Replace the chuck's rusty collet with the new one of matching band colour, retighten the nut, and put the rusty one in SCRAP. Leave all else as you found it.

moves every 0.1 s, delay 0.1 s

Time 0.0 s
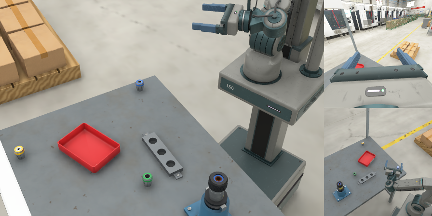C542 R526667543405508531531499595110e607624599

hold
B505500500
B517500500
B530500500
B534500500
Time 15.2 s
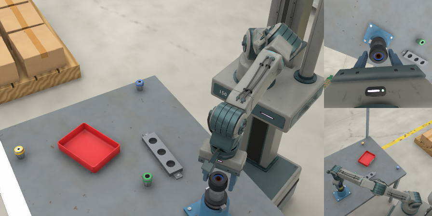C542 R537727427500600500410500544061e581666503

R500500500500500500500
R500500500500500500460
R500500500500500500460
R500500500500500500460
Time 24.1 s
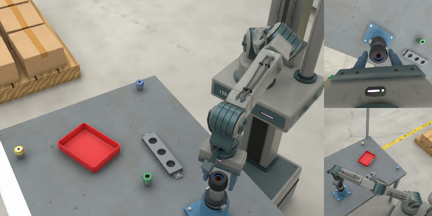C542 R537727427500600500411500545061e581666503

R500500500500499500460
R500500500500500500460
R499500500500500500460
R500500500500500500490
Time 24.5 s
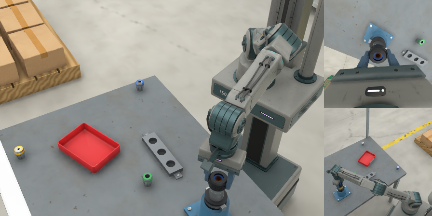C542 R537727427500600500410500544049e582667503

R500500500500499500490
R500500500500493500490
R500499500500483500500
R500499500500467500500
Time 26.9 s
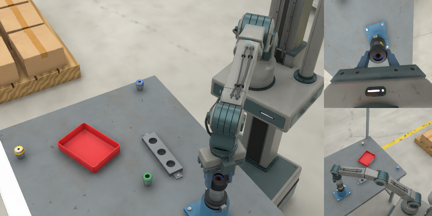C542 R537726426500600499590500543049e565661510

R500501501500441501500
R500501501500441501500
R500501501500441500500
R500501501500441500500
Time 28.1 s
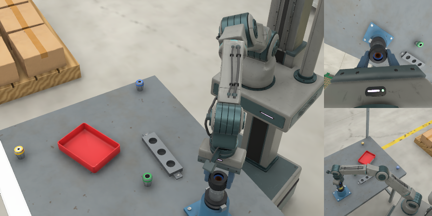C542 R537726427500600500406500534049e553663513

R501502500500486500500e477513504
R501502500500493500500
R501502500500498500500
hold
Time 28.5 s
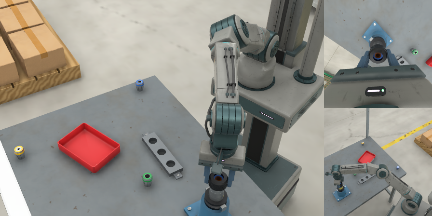C542 R537726427500600500402500518049e547666514

hold
R501502500500501500512
hold
hold
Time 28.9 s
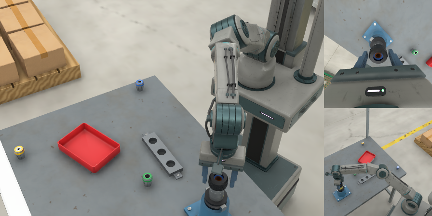C542 R537726427500600500402500518061e547667514

R499499500500500500500
R499499500500504500500
R500500500500512500500
R500500500500526500500
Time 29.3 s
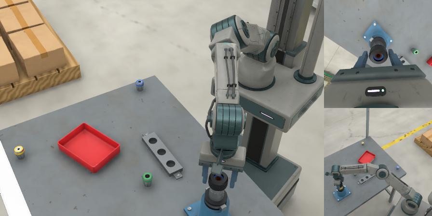C542 R537726427500600500402500522061e548667514

R500499500500543500500
R500499500500554500500
R500500500500558500500
R500500501500559500500
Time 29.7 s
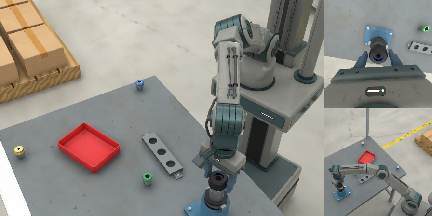C542 R537726427500600500433500574061e550665514

R500500500500559500500
R500500501500559500500
R500500500500559500500
R500500500500559500500
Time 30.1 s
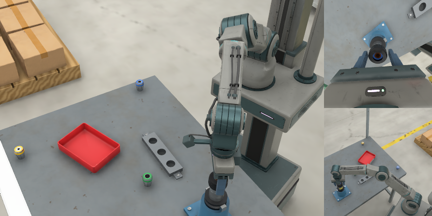C542 R537726427500600500509500600061e553664513

R500499500500558500500
R500500500500558500500
R500500500500559500500
R500500500500559500500
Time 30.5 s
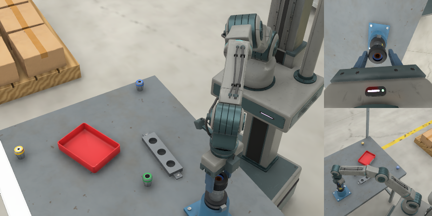C542 R537726427500600500579500561061e557662512

R500499500500559500500
R499499501500559500500
R500500500500559500500e506499498
R500500500500558500500
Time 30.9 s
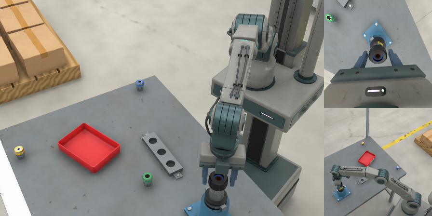C542 R537726427500600500598500482061e561662511

R500500500500558500500
R500500501500559500500
R500500500500559500500
R499500500499559500500
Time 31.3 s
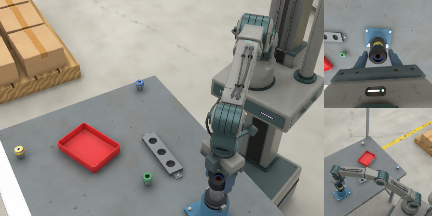C542 R537726427500600500554500416061e564661510

R500500500499559500500
R500500501500559500500
R500499500500558500500
R500500500500558500500
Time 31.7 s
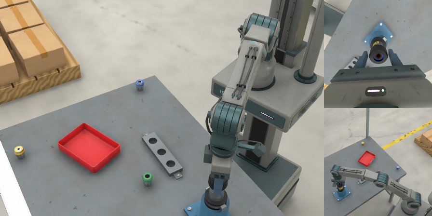C542 R537726427500600500474500403061e568661509

R500500500499559500500
R500500500499559500500
R500500500500559500500
R500500500500558500500
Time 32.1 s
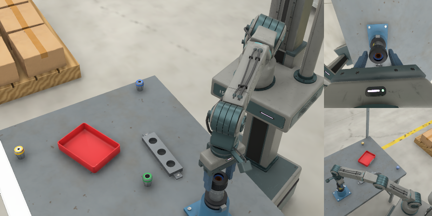C542 R537726427500600500412500453061e572662508

R500500500500559500500
R500499501500550500500
R500500501500535500500
R499501501500522500500e513506494
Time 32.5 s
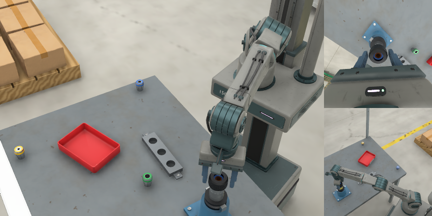C542 R537726427500600500403500526061e575663506

R499500500500516500500e522512488
R501499499500509500500
hold
hold
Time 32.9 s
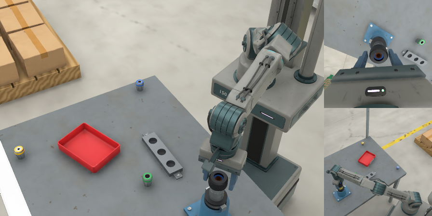C542 R538726426500600500410500544061e581666503

hold
R500500500500500501460
R500500500500500501460
R500499500500500500460
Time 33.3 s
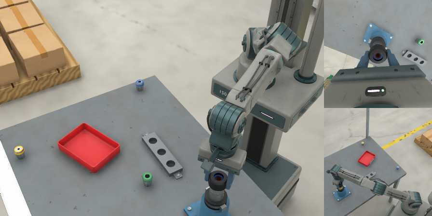C542 R537726427500600500410500544049e581666503

R500499500500500500490
R500499500500498500490
R500497500500492500490
R500495500500481500500
R500494500500464500500
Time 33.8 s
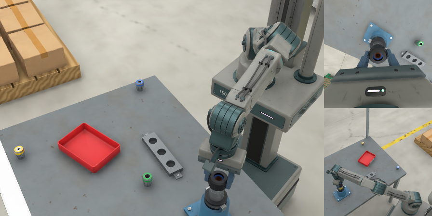C542 R537726427500600500407500537050e581666503

R500494500500450500500
R500494500500442500500e494497503
R500494500500441500500
R500494500500441500500
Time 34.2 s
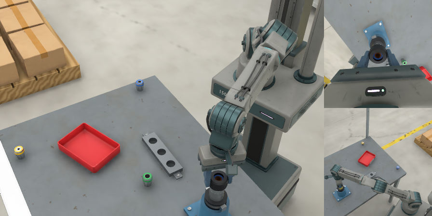C542 R537726427500600500405500469050e579665504

R500495500500441500500
R500495500500441500500
R501495500500441500500
R501495500500441500500
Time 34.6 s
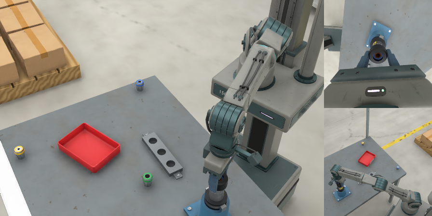C542 R537726427500600500458500409050e576663506

R501495500500441500500
R501495501500441500500
R501495501501441500500
R501495501501441501500
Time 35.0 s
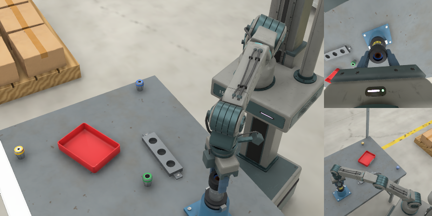C542 R537726426500600499539500408050e572662508

R501495501500441501500
R501496501500441500500
R501496501501441500500
R501496501501441501500
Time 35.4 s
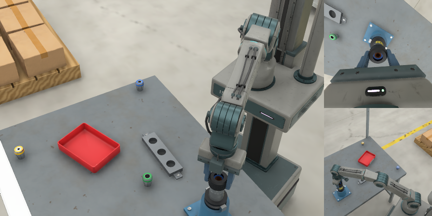C542 R537726426500600499594500466050e568661509

R500496501501441501500
R500496501500441501500
R500496501500441501500
R500496501500441501500e495500502
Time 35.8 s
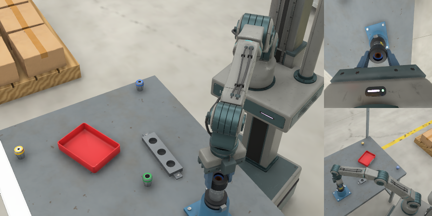C542 R537726426500600500589500546050e564661510

R500496501500441501500e495500502
R500496501500441501500e494500502
R500496501500441501500
R500496501500442501500
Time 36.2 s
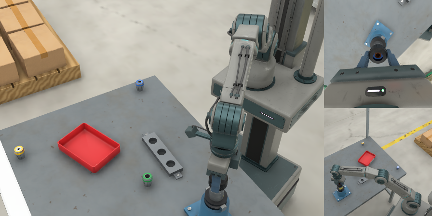C542 R537726427500600500526500597050e561661511

R500497501500442500500
R500497500500441500500
R500497500500441500500
R500497500500441501500
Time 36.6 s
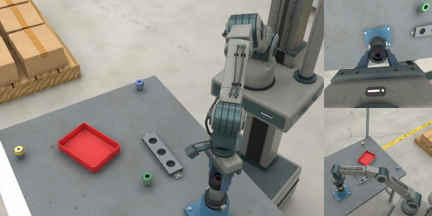C542 R537726427500600500447500584050e558662513

R500498500501445501500
R500501500501459500500
R500501500501474499500e489505502
R501501501500481499500e478509505
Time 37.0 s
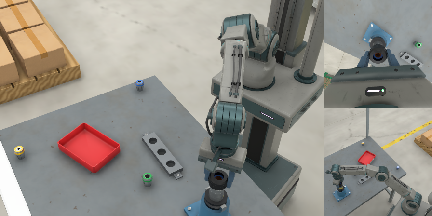C542 R537725427500600500406500533050e555663513

R500500500500487500500e476512506
hold
hold
R501499500500500500500
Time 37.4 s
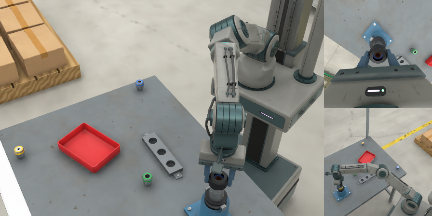C542 R537725427500600500402500519050e547667514

hold
R500495500
R500488500
R500479502
R500472505500501500500
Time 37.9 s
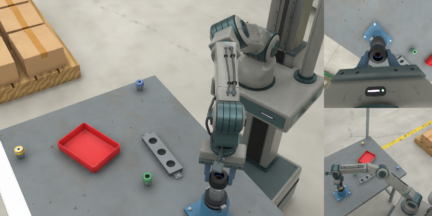C542 R537723427500600500402500519050e548667514

R498472514500503500500e497487513
R495480527500505500500
R491496540500508499500
R490512548500510499500
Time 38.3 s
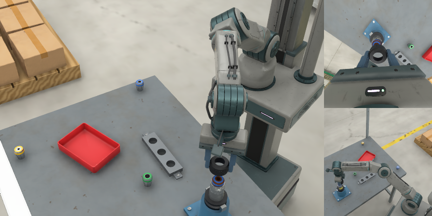C542 R536714432499600500402499522050e547661520

R491528548500512499500
R493538544500513500500
R494545537500514500500
R495550530500515500500
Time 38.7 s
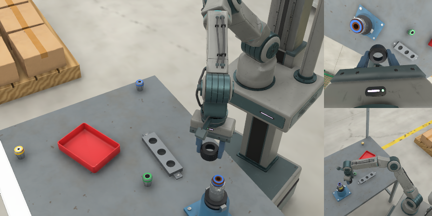C542 R532723450500600499407500537050e542649537

R495554523500514500500
R496556518500513500500
R498557514500512500500
R499558510500511500500
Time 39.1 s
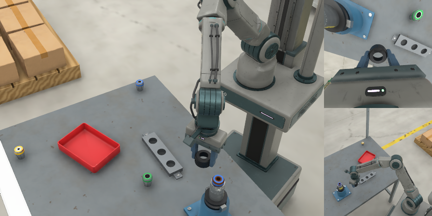C542 R530745461500600499417500555050e540649540

R500551505500509500500
R499540502500506500500
R500527501500503500500
R500517501
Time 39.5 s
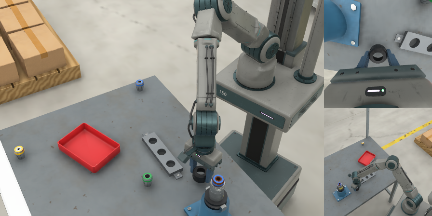C542 R530766463500600500424500565050e536656535

R500509500
R500503500
hold
hold
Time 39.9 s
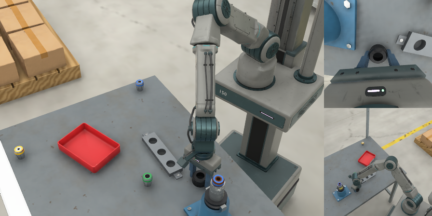C542 R530770463500600500425500566050e535658533

R500503500500500500516
hold
hold
hold
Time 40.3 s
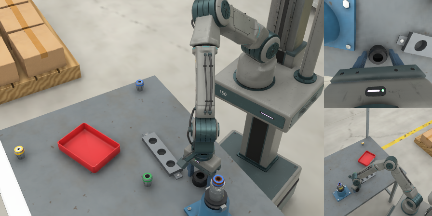C542 R530771463500600500425500566066e535658533

R500498500
R500493500
R500485500
R500472499498500503500
R499461498495500506500
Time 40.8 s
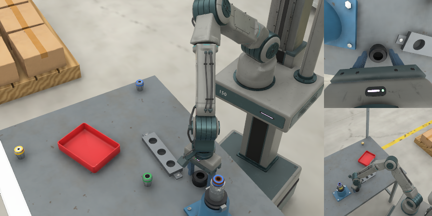C542 R530768463500600500425500566066e535657534

R500455495492500510500
R500456492489499512500
R502460489488499513500
R503463488488499513500
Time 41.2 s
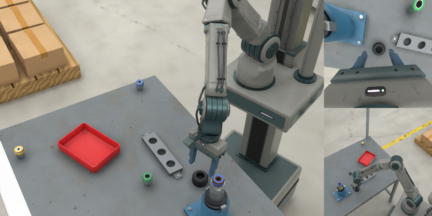C542 R530752461488599489425498566066e545645541

R504466485487499513500
R504468484486499513500
R506470483486499513500
R507471482486498513500
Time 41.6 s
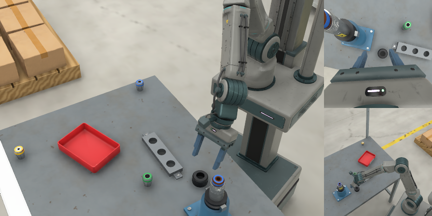C542 R531738456471591471424497565066e558636546

R508471479486498512500
R508472478486498511500
R509472475485499511500
R511473472485498511500
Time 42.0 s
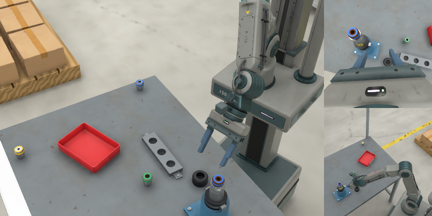C542 R534726448458578453423497564066e569632548

R514475468485498510500
R513479468487498508500
R508487474491499506500
R503495482494500503500
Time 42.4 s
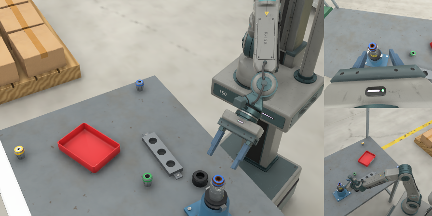C542 R540716435450560438422499563066e575632545

R500499491
hold
R500500500500499501500
hold
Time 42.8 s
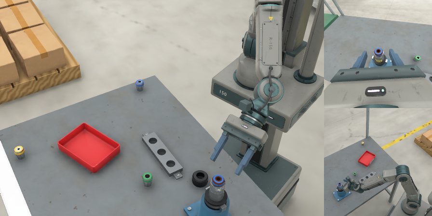C542 R540715431448556435422501563066e575633542

R500500500500500500500
hold
hold
R498504498
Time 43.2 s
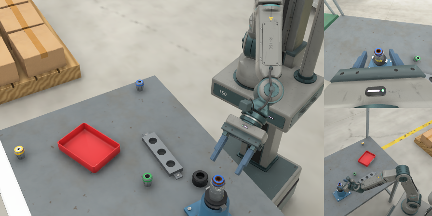C542 R541715431448556435422500562066e575633542

R495508495
R491515490
R488518486
R489516487
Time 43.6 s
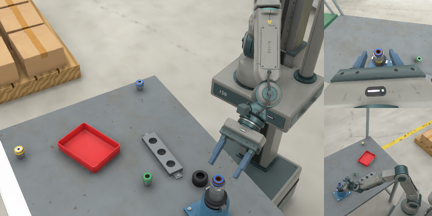C542 R539718429448556435422500562066e573635539

R492511491
R497505497
hold
R500500500
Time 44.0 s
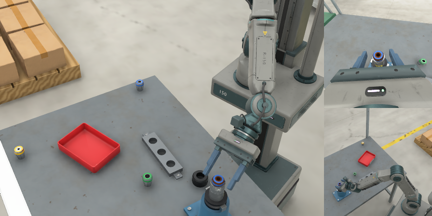C542 R536723425448556435422500562066e571639534

hold
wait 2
R500500501501500500460
R500500500501500500460
R500500500500500500460
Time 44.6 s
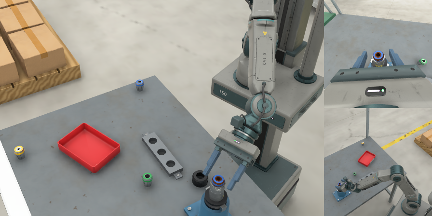C542 R536723425448556435422500562064e571639534

R500500500500500500462
hold
hold
hold
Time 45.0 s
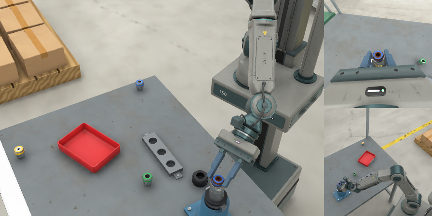C542 R536723425448556435422500562038e571639534

hold
R500498500500500500510
R500497500500500500506
hold
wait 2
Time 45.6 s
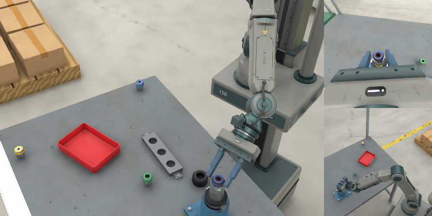C542 R536722425448556435422500562044e571638534

hold
hold
R500500500500500500460
R500500500500500500460
R500500500500500500460
R500500500500500500490
R500500500500500500490
R500500500500500500490
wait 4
R500493500
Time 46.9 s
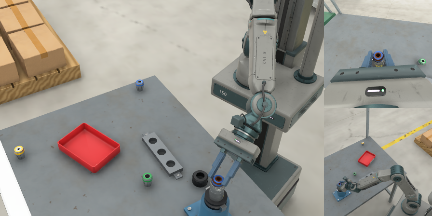C542 R536722425448556435422500562032e571638534

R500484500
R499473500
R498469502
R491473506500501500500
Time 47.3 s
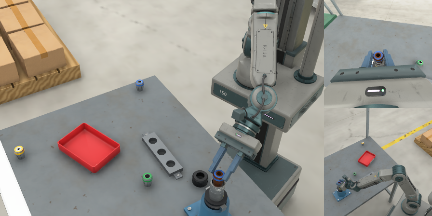C542 R536715425448556435422500562032e572637537

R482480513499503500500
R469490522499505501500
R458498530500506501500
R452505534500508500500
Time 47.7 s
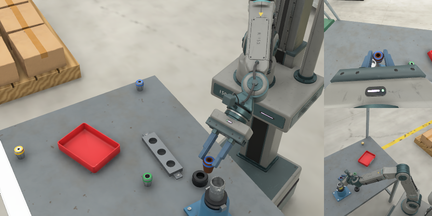C542 R526709431445555438425500566032e572634543

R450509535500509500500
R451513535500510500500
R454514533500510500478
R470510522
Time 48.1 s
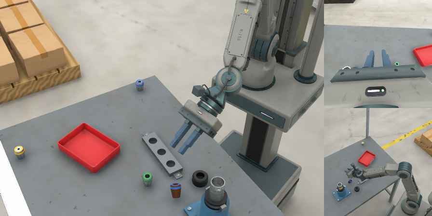C542 R506712445438555445434500575022e569633546

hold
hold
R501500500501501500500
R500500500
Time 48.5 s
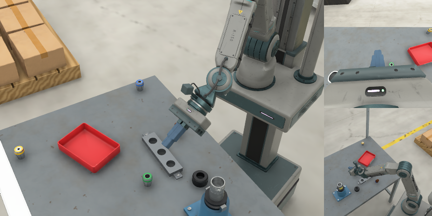C542 R501714448436555447436500577000e567633547

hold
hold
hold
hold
